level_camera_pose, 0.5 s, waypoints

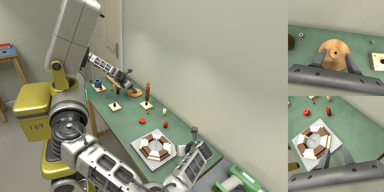R 229 677 508, -8 78 62, 99 0 13, 36. L -33 731 1089, 57 76 31, 47 0 -88, 58. Base. Camera 780, 4 59 81, 100 -7 0
R557669377492578562599500513036 L492683522557576531547500412058 B500500500

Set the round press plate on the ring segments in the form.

R570662359513578561598500480036
